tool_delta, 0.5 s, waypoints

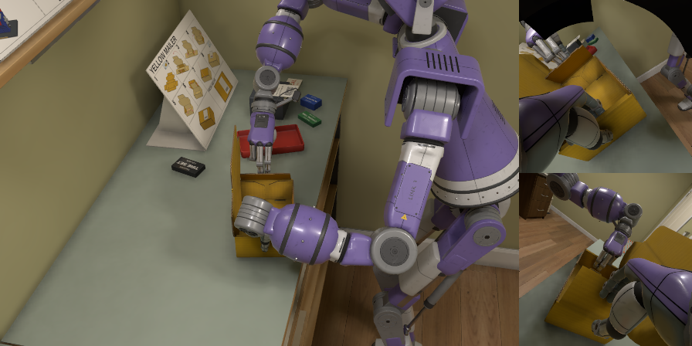R -21 988 1304, -2 98 -18, -17 -18 -97, 36, tips 15 21 124, 23 71 125, 7 72 125, -10 40 66. L -29 1061 1078, -4 100 1, -10 1 -100, 3, tips 16 -47 123, 24 -66 124, 7 -65 124, -10 -43 55. Base. Camera 1921, -2 61 79, 100 4 0

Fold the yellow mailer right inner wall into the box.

R498505552520501484501t500500500i500502500m499502500r500500500 L502501515499502500497t503471483i498515496m498514494r500501501 B500500500
